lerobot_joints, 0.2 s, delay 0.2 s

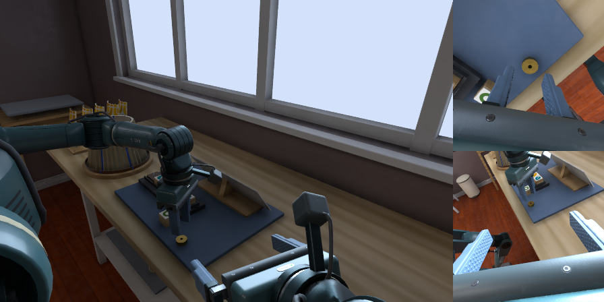R joints -13 58 43 119 -52 86 -46, 332 -307 223, 27 88 -40, 95 -31 -2, 110. L joints 80 10 -80 94 -99 99 21, 413 -30 71, 0 0 -100, -88 -48 0, 40. Torso joints 290. Base. Camera 128 -500 502, 62 67 -41, 74 -68 0
{"right_j1.pos": -13.3, "right_j2.pos": 58.0, "right_j3.pos": 42.9, "right_j4.pos": 118.9, "right_j5.pos": -51.9, "right_j6.pos": 86.3, "right_j7.pos": -46.1, "right_grip.pos": 100, "left_j1.pos": 80.4, "left_j2.pos": 9.5, "left_j3.pos": -80.3, "left_j4.pos": 93.5, "left_j5.pos": -99.0, "left_j6.pos": 98.7, "left_j7.pos": 21.2, "left_grip.pos": 37, "t1.pos": 290.4, "forward.pos": 0.0, "left.pos": 0.0, "turn_left.pos": 0.0}

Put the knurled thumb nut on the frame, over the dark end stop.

{"right_j1.pos": -13.2, "right_j2.pos": 58.0, "right_j3.pos": 42.8, "right_j4.pos": 118.9, "right_j5.pos": -51.9, "right_j6.pos": 86.3, "right_j7.pos": -46.1, "right_grip.pos": 100, "left_j1.pos": 78.6, "left_j2.pos": 9.8, "left_j3.pos": -81.9, "left_j4.pos": 93.6, "left_j5.pos": -100.9, "left_j6.pos": 96.8, "left_j7.pos": 21.1, "left_grip.pos": 37, "t1.pos": 290.4, "forward.pos": -0.2, "left.pos": -0.1, "turn_left.pos": 0.0}
